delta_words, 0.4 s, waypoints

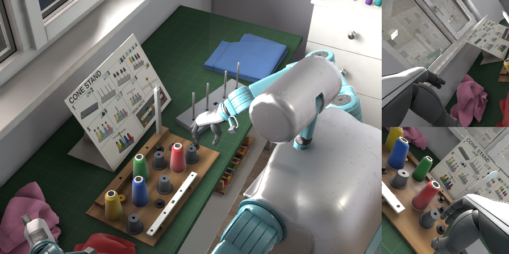R 56 1208 1212, -1 100 0, -94 -1 35, 42, tips 15 18 124, 24 75 126, 6 75 126. L -348 1037 690, -19 93 31, 53 36 -77, 96, tips 15 12 123, 21 -106 124, 4 -106 125. Base. Camera 2034, 0 69 73, 100 0 0

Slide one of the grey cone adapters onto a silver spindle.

R left 50 down 7 near 3 ccw 4 open 1t500500500i500500500m500500500 L right 0
